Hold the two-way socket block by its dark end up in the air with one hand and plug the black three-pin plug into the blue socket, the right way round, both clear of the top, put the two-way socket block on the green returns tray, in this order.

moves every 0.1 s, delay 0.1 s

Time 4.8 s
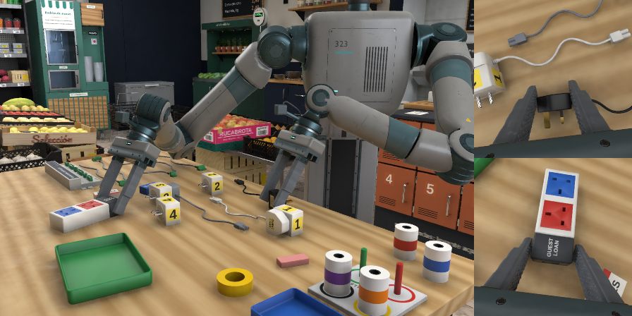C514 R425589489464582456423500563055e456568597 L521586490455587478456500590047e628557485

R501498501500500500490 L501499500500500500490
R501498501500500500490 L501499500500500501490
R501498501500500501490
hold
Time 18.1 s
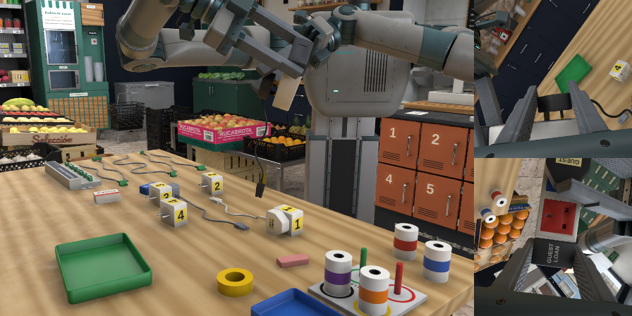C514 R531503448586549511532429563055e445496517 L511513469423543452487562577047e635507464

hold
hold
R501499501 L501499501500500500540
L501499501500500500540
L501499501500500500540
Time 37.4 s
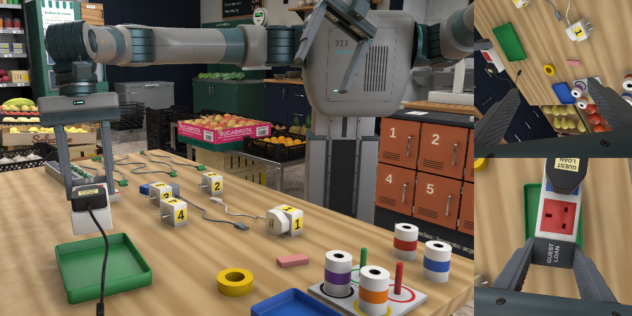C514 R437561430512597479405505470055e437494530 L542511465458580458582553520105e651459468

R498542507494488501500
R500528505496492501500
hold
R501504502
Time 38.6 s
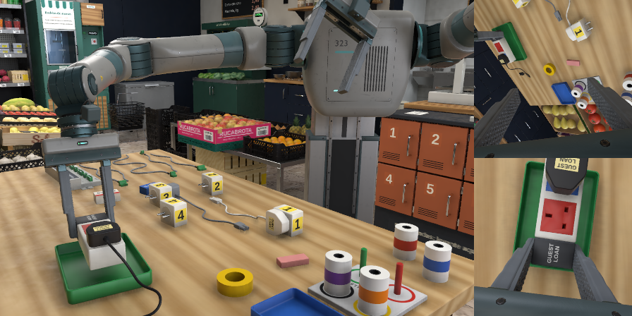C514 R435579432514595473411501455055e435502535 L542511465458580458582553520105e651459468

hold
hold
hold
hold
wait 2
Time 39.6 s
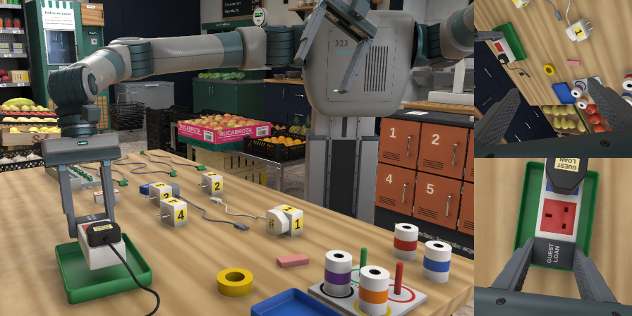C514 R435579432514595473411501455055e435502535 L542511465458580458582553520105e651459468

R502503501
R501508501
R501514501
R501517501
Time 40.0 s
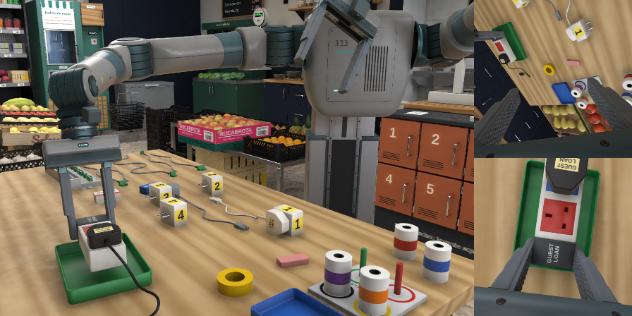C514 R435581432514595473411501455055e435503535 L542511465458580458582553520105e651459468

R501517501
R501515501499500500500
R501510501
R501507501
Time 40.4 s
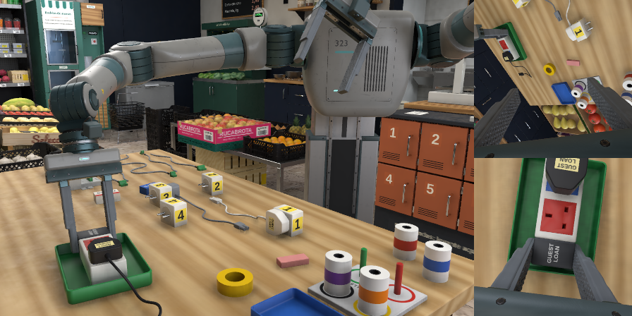C514 R435587432515595473411501454055e435505534 L542511465458580458582553520105e651459468

R501503502499500500500
hold
hold
hold
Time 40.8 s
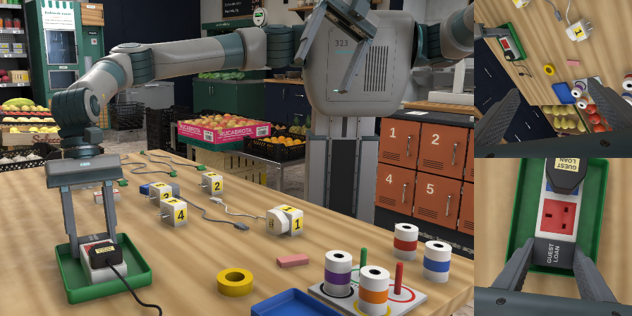C514 R435589432514595472411500454055e435506535 L542511465458580457582553520105e651459468

R501500501500500500523
hold
hold
hold
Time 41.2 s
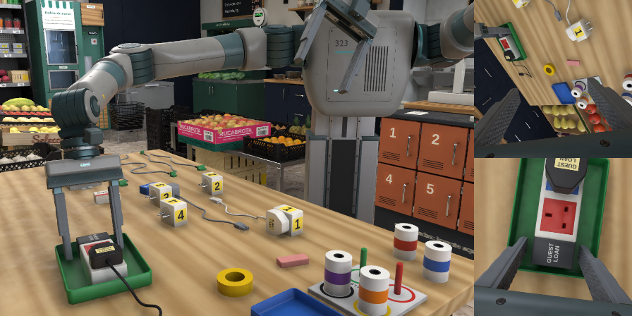C514 R435589433514595472411500454078e435506535 L542511465458580458582553520105e651459468

R502497501
R501492501
R501483501
R500470502
R500458504e497484501
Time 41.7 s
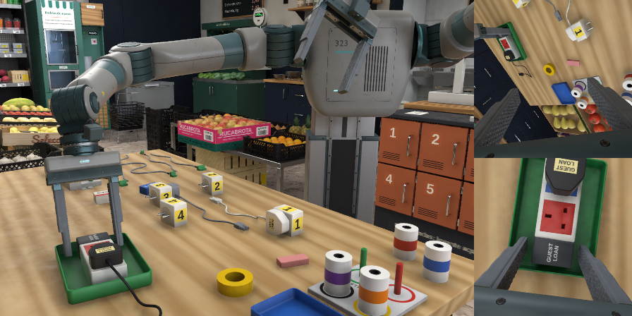C514 R435586432514595472411500455078e435506535 L542511465458580458582553520105e651459468

R499448505e496478505
R499442507
R498440507
R498441507
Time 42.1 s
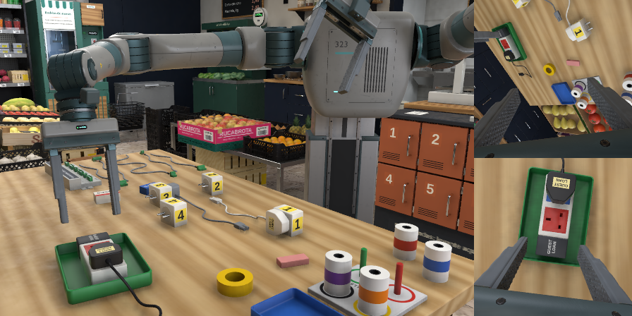C514 R435570434514595472411500455078e433499538 L542511465458580458582553520105e651459468

R498449506
R499461506
R500476504
hold
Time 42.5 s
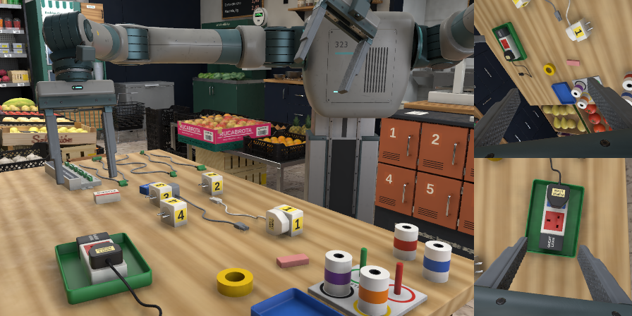C514 R434554436514595472411500454078e432493540 L542511465458580458582553520105e651459468

hold
hold
hold
hold
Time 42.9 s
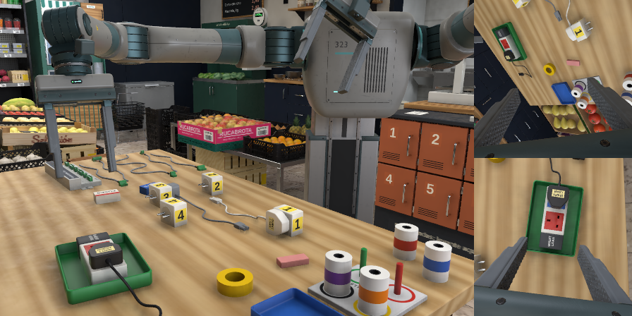C514 R434552436515595472411500454078e432493540 L542511465458580458582553520105e651459468

hold
hold
hold
hold
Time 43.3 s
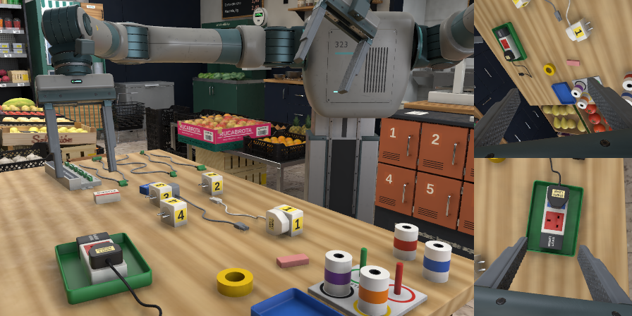C514 R434552436514595472411500454078e432493540 L542511465458580458582553520105e651459468

done
